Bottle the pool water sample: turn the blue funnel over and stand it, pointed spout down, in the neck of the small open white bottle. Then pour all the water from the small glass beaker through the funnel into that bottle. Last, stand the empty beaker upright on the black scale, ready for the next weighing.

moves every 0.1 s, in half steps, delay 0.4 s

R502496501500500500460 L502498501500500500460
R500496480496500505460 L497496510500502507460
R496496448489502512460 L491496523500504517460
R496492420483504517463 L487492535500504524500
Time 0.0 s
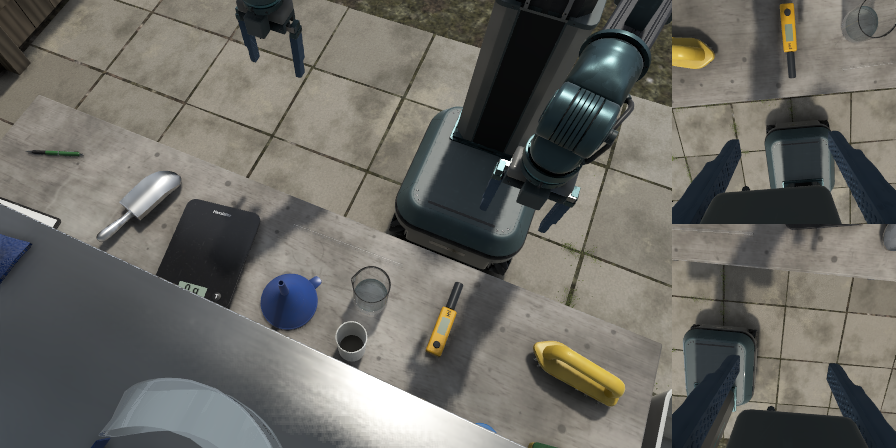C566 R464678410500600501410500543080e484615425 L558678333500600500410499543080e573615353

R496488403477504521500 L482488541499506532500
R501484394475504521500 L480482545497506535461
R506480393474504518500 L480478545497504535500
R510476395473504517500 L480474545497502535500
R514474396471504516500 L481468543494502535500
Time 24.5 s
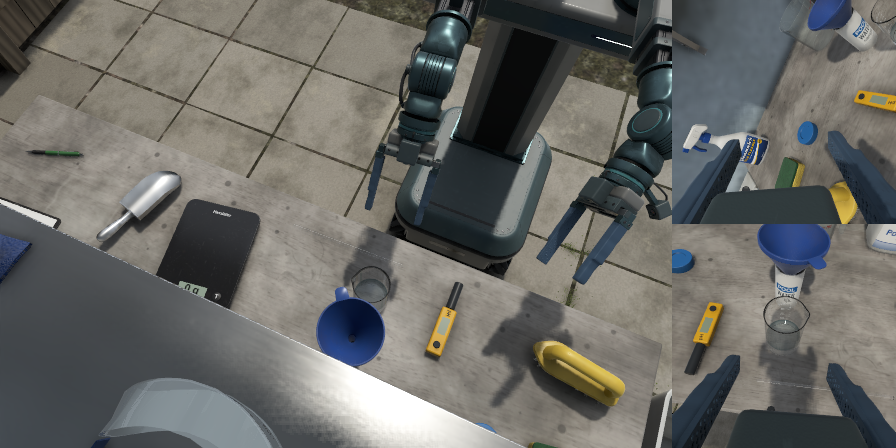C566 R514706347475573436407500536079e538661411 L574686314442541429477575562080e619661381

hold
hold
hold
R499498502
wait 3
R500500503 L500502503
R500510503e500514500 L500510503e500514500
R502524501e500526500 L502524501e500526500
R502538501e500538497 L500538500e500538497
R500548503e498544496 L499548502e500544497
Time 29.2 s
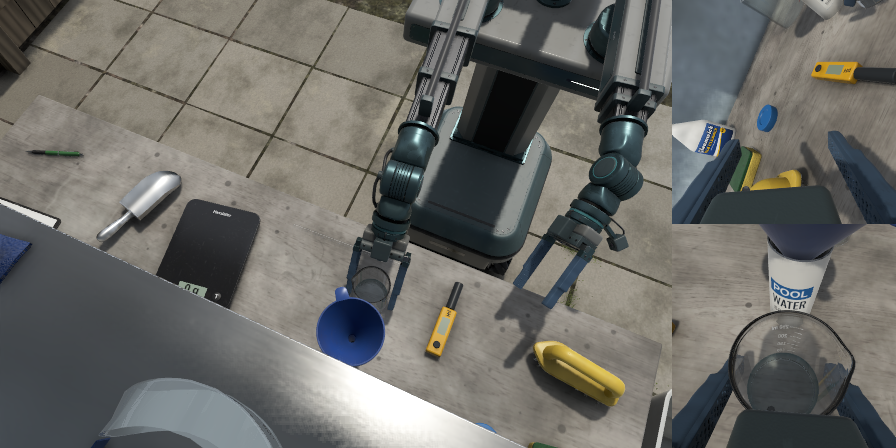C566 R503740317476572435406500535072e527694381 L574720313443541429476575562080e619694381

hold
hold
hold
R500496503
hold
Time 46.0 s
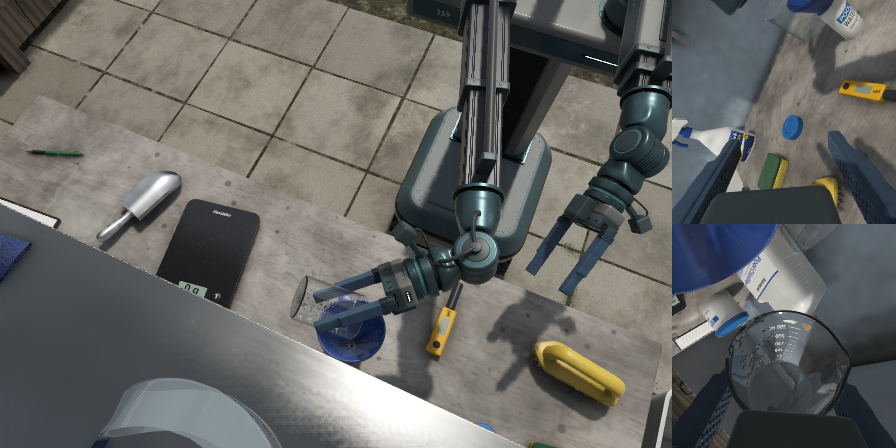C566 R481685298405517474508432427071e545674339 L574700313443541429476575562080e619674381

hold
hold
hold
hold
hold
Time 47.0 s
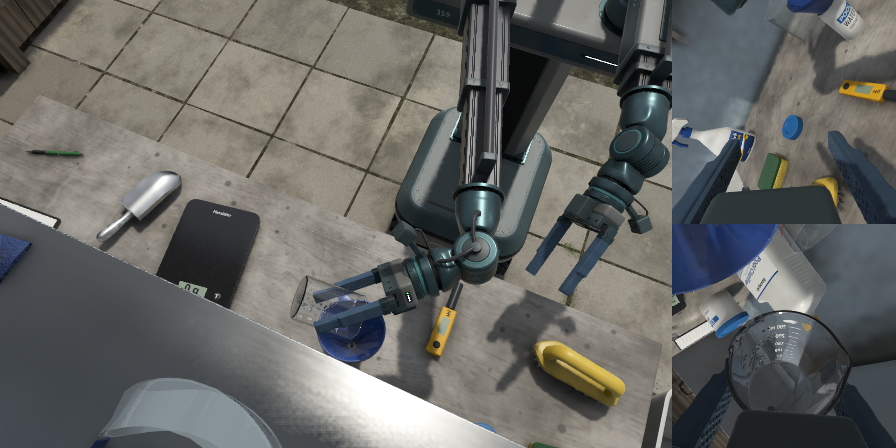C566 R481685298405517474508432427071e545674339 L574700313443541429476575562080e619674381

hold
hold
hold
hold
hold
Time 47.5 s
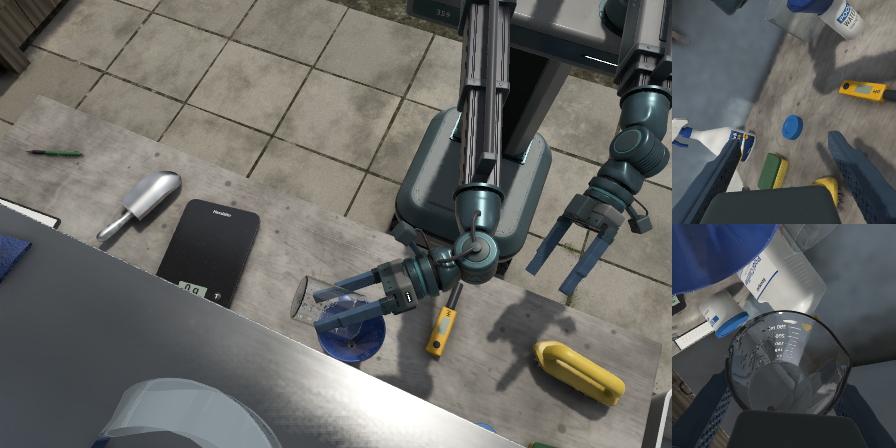C566 R481685298405517474508432427071e545674339 L574700313443541429476575562080e619674381

hold
hold
hold
hold
hold
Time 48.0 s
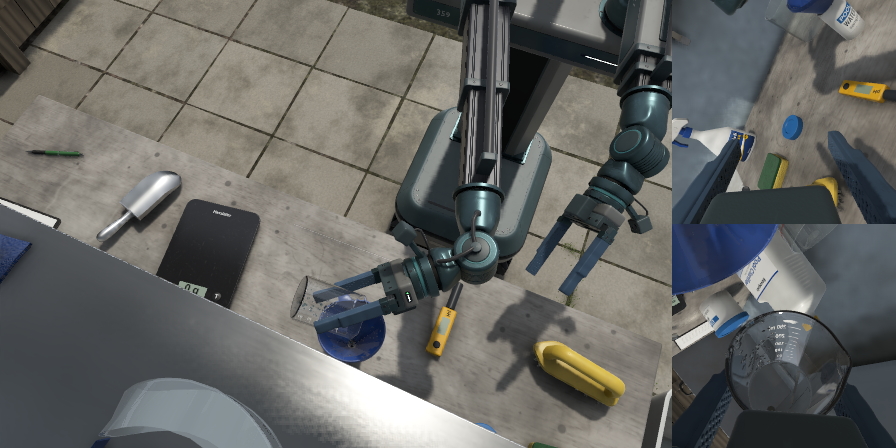C566 R481685298405517474508432427071e545674339 L574700313443541429476575562080e619674381

hold
hold
hold
hold
hold
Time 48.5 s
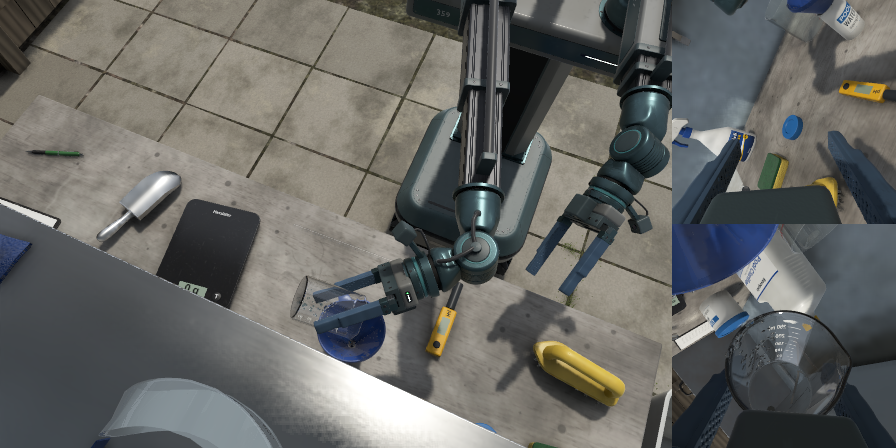C566 R481685298405517474508432427071e545674339 L574700313443541429476575562080e619674381

hold
hold
R495506504490500493500
R492516504479500485500
R491520506474502481500
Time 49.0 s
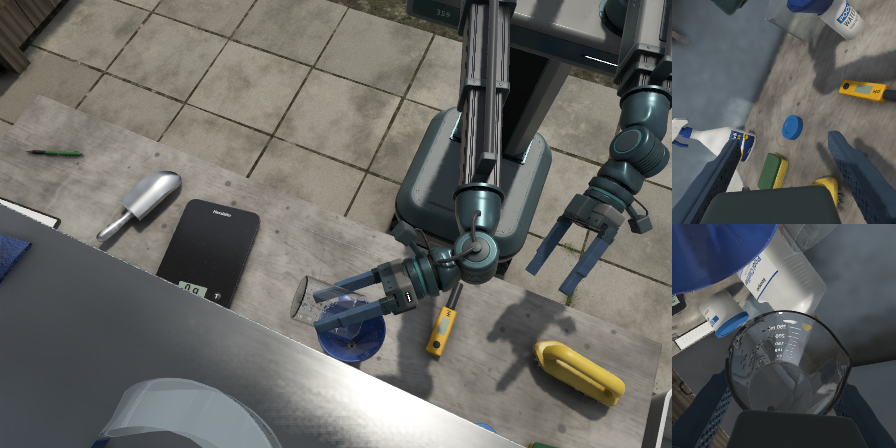C566 R481685298405517474508432427071e545674339 L574700313443541429476575562080e619674381

R491520506473502480500
R489518505471504479500
R488516506470504480500
R486514509470506480500
R485510514469508482500
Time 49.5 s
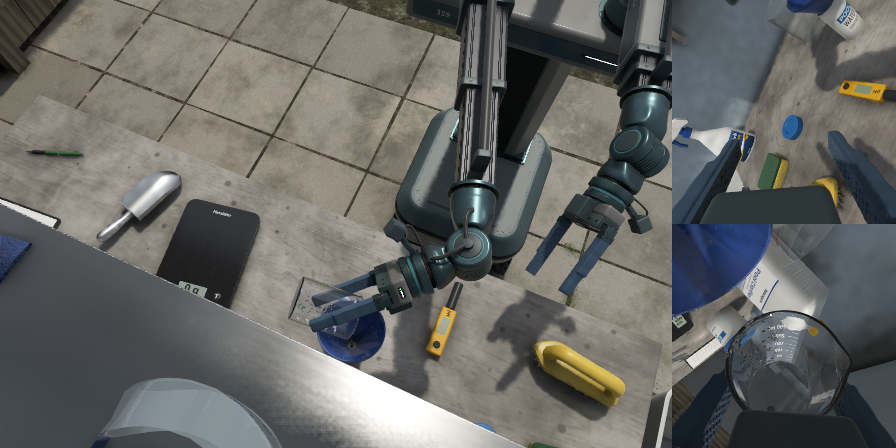C566 R479688299406522472501423436071e543674341 L574700313443541429476575562080e619674381

R483506517467508484500
R481504519469508485500
R481502519469510485500
R481500519468512486500
R479498522469512488500
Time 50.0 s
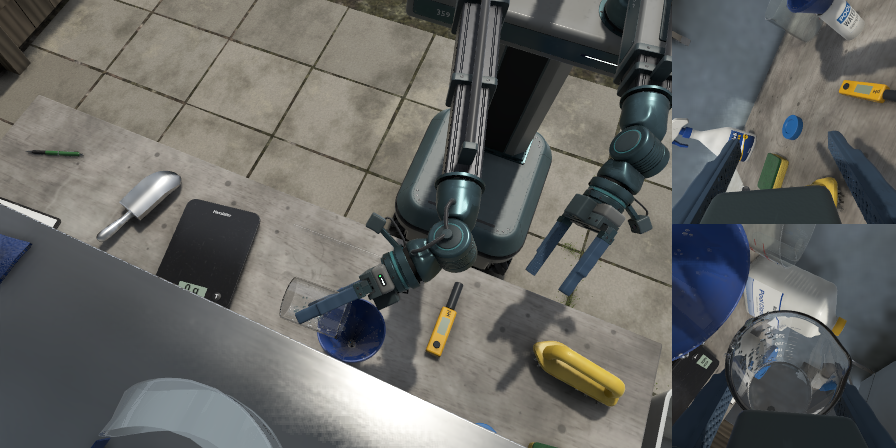C566 R476693300410530469483409462071e538674345 L574700313443541429476575562080e619674381

R478498523469512488500
R475498524469514488500
R468500526469516488500
R455510531472516484500
R443520538475514480500
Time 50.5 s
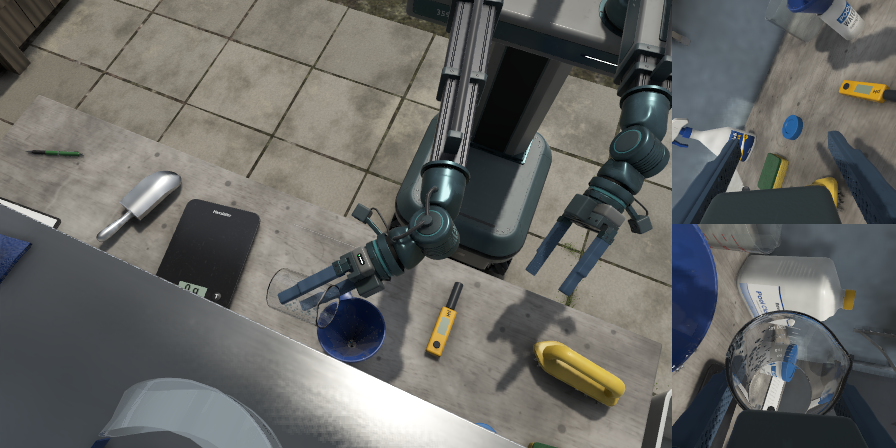C566 R470695305411533468468406493071e533674350 L574700313443541429476575562080e619674381

R435530542479512475500
R431536544480510473500
R433538545481510471500
R439536542481510471500
R444534543481510471500
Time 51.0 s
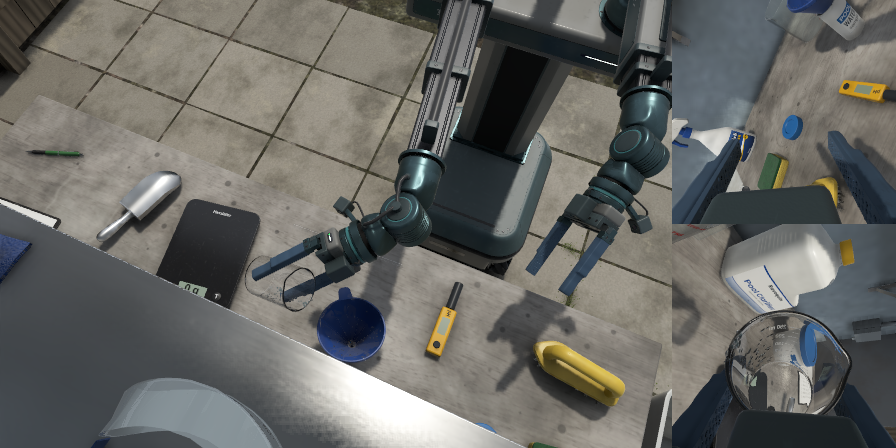C566 R459698313412537471456414524071e523674355 L574700313443541429476575562080e619674381

R447532543480508470500
R452528542478508472500
R456526540480510473500
R457522538480510473500
R459520539478510472500
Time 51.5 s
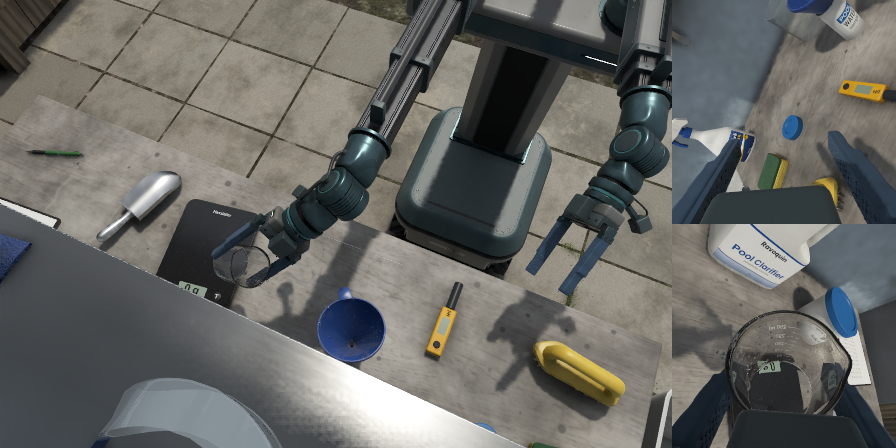C566 R441709325422555471438435544071e502674366 L574700313443541429476575562080e619674381

R462516539477510473500
R464510538476508475500
R466506537476508475500
R467504535478508476500
R473502530483508480500
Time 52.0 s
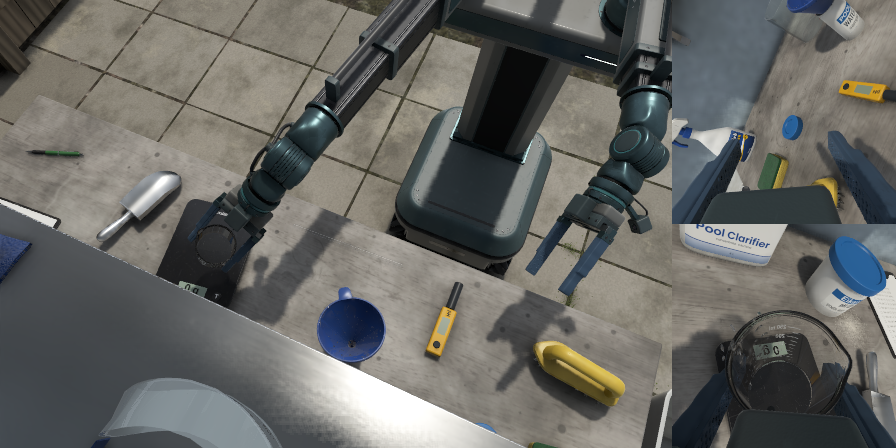C566 R428717336436568464429464561071e484674378 L574700313443541429476575562080e619674381

R480498525486506485500
R489496515
R499496504498500499500
hold
hold
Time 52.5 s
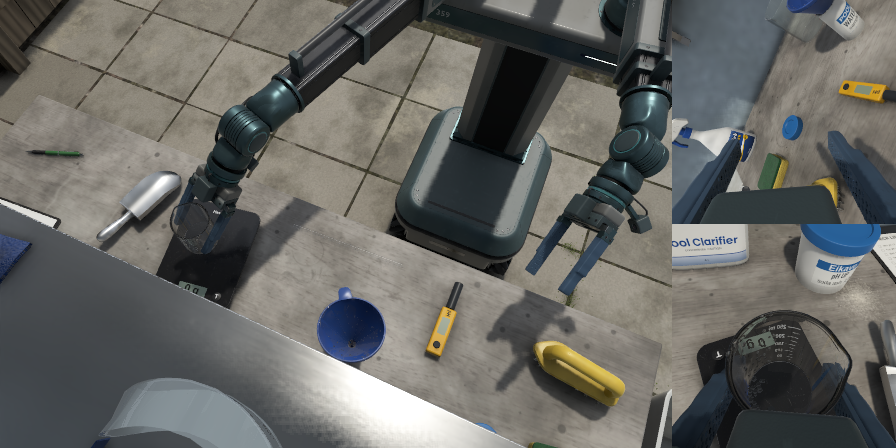C566 R418720345448572454430495571071e469674392 L574700313443541429476575562080e619674381

hold
hold
hold
hold
hold
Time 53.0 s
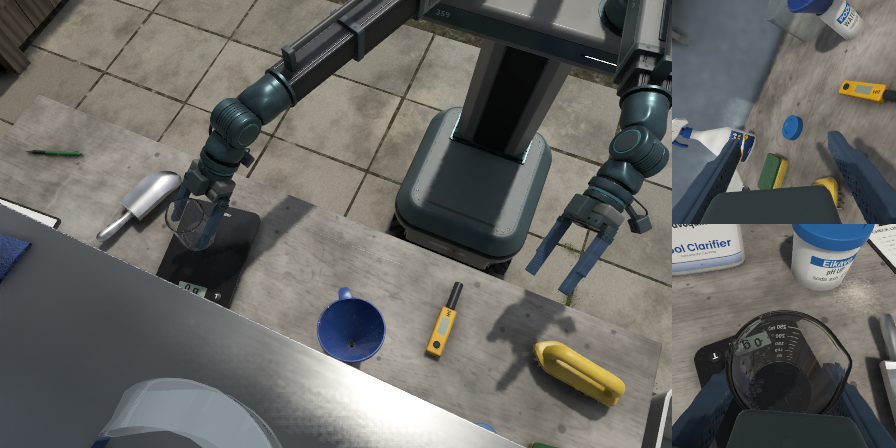C566 R417720347450572452430500572071e467674394 L574700313443541429476575562080e619674381

R503502500 L502502501
R502514501e501518498 L502516501e500518500
R502530501e500534500 L502532501e500534500
R502544501e498542499 L502544501e498542499
R502548501e497544498 L502550501e500544497
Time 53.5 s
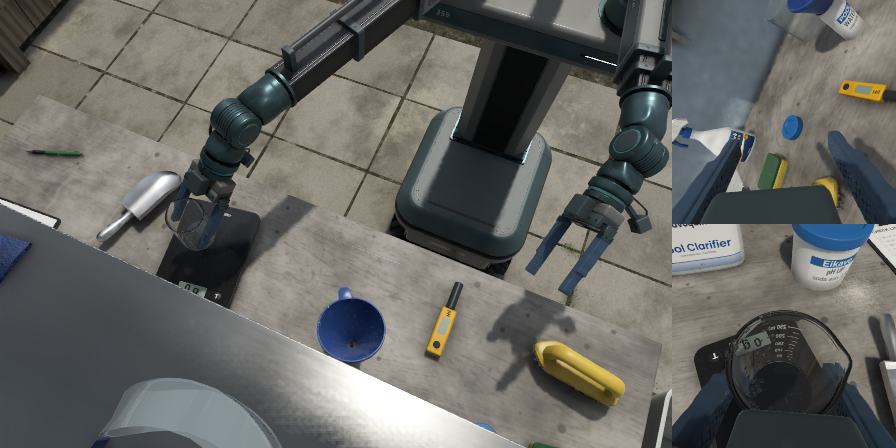C566 R417720347450572452430499572071e467674394 L574700313443541429476575562080e619674381

R502546501e497544498 L502548504e498544499
R503538502e502542501 L502538504e500542500
R503524502e503532502 L502524501e502532501
hold
hold
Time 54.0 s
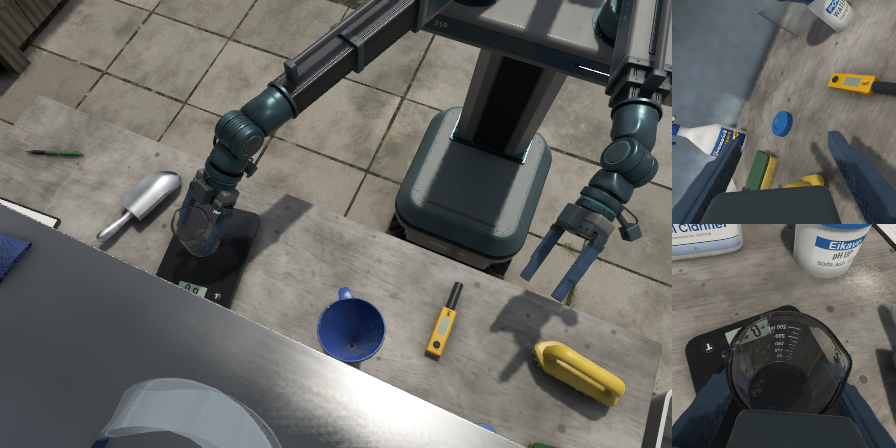C566 R417729346451573452430499572071e467683394 L574710313443542429477574563080e619683381

hold
hold
R499498502500500500510
hold
hold
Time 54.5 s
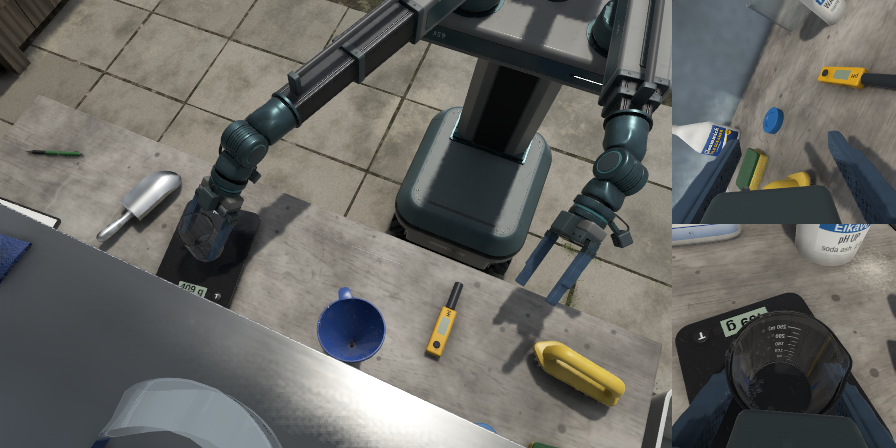C566 R417735347450572452430500572071e467690394 L574716313443541429476575562080e619690381

R502498501
hold
hold
R502496504
R519494519
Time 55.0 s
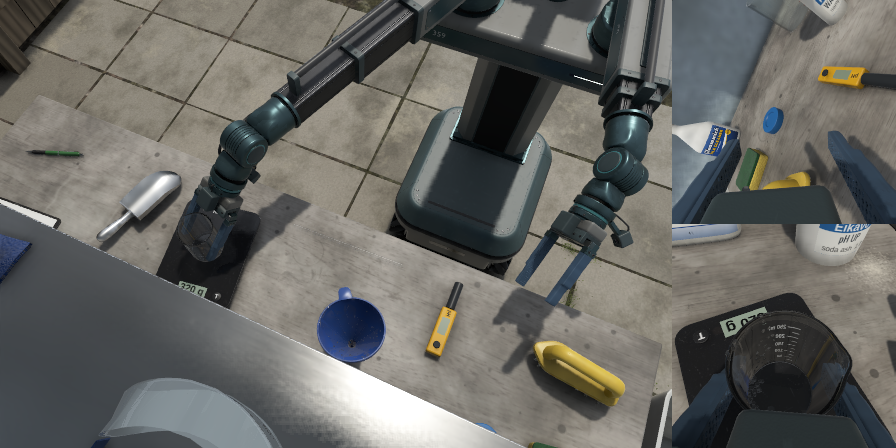C566 R417735347450572452430500572071e467690394 L574716313443541429476575562080e619690381

R540494540499500502500
R554490552498500503500
R557486554495500504500
R554484555494500505500
R554482555495500506500
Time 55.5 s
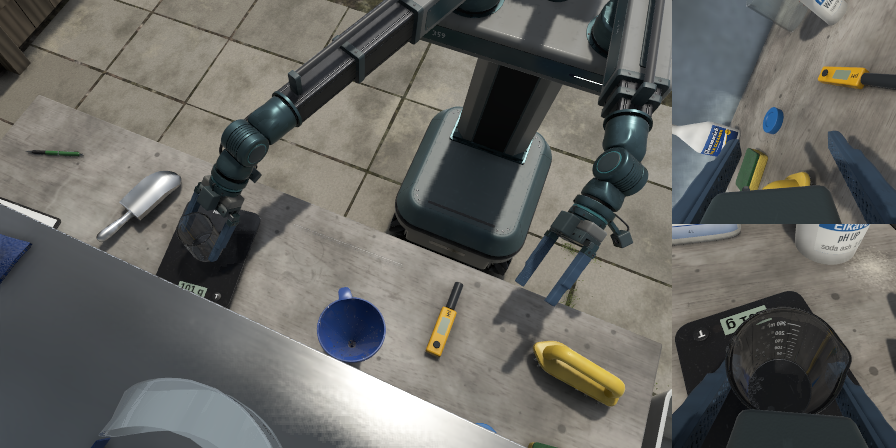C566 R418735348450572452430499572080e469690395 L574716313443541429476575562080e619690381

R554480555494500508500
R555478553491500509500
R547478547491500509500
R539480538492500507500
R523488522
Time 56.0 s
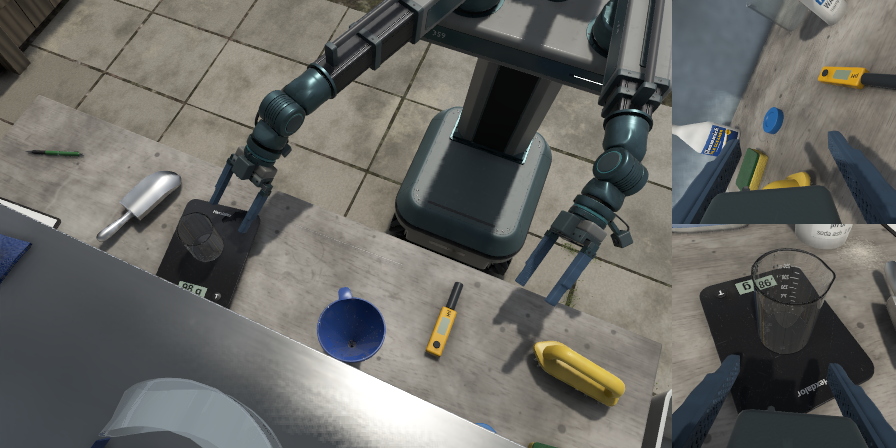C566 R433732362447568449430499572080e485690412 L574716313443541429476575562080e619690381

R509494509
hold
R500496500500500500500
hold
hold
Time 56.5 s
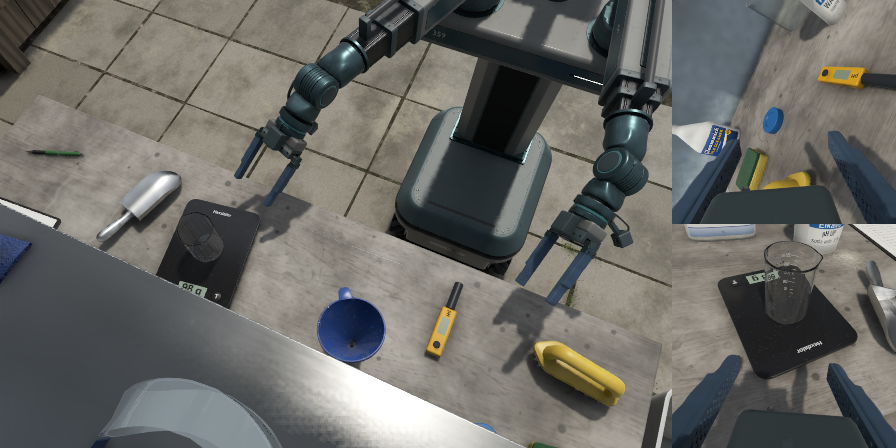C566 R445728373443561445430499572080e499690425 L574716313443541429476575562080e619690381

R500498503
hold
hold
hold
R502496501
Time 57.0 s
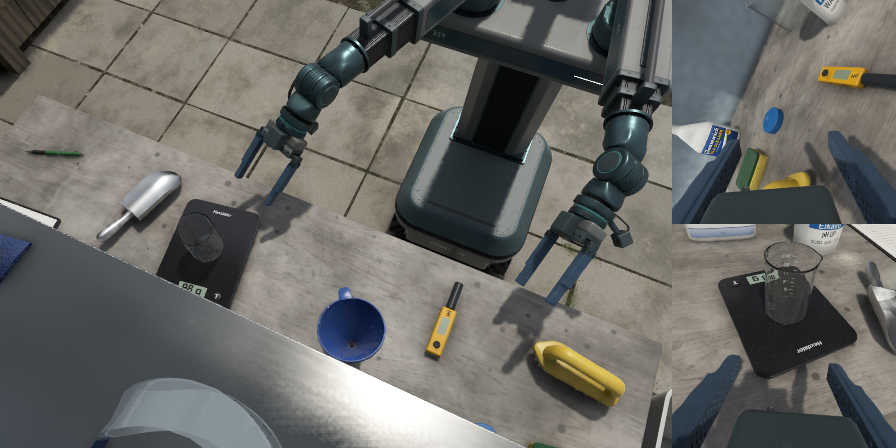C566 R445728373443561445430499572080e499690425 L574716313443541429476575562080e619690381

hold
hold
hold
hold
hold
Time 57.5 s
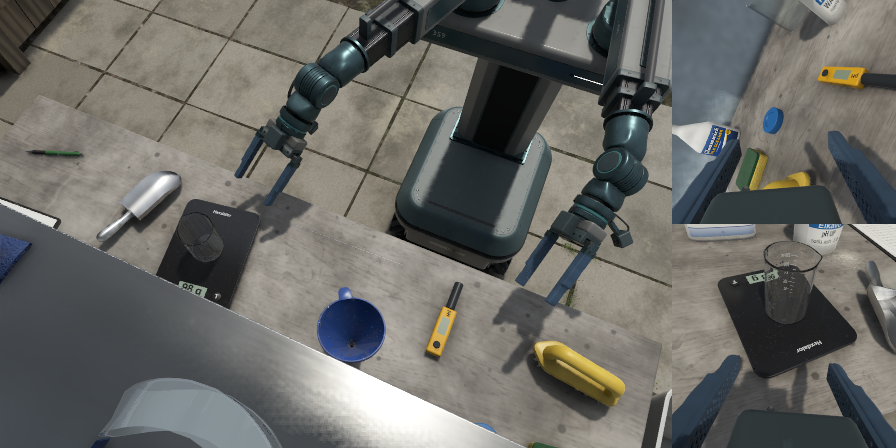C566 R445728373443561445430499572080e499690425 L574716313443541429476575562080e619690381

hold
hold
hold
hold
hold
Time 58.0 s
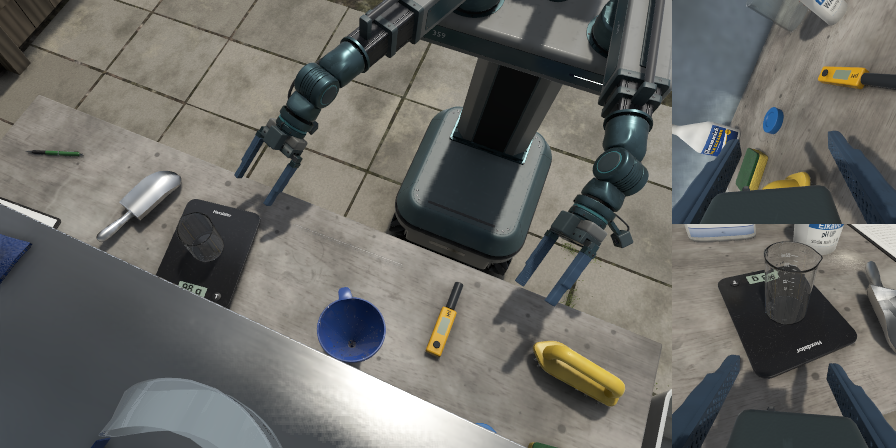C566 R445728373443561445430499572080e499690425 L574716313443541429476575562080e619690381

done
